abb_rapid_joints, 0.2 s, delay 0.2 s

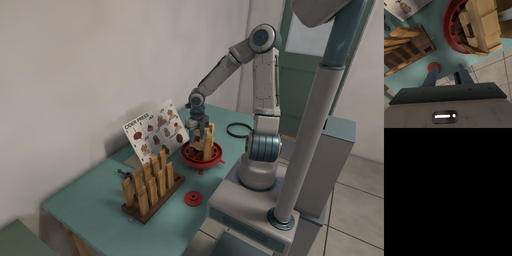R joints 67 24 63 135 -35 39 45, 390 -73 250, 0 0 -100, -39 -92 0, 50. Torso joints 596. Base. Camera -82 738 894, 45 -72 -53, -85 -53 1
MoveAbsJ [67.4,24.2,63.0,135.1,-35.4,39.3,45.3], vmax, fine, tool0;
g_MoveTo 49.7;
Set_torso [596.4];
Set_base [0.0,0.0,0.0];

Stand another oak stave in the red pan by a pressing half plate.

MoveAbsJ [48.0,30.7,60.5,130.8,-42.2,41.3,49.8], vmax, fine, tool0;
g_MoveTo 52.7;
